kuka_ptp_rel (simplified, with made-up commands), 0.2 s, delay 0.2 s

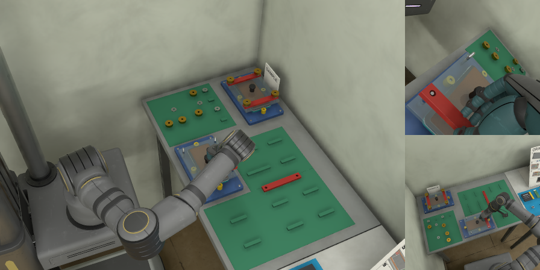R joints 79 82 96 110 -51 78 -65, 406 -21 865, 1 -8 -100, -7 99 -8, 13, tips 13 24 105, 18 50 105, 3 50 105. Torso joints 475. Base. Camera 89 -765 1923, 23 62 -75, 94 -35 0

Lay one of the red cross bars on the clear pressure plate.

PTP_REL {A1 0.11, A2 0.07, A3 -0.20, A4 0.38, A5 -0.15, A6 -0.31, A7 0.09}
GRIP(0.3)
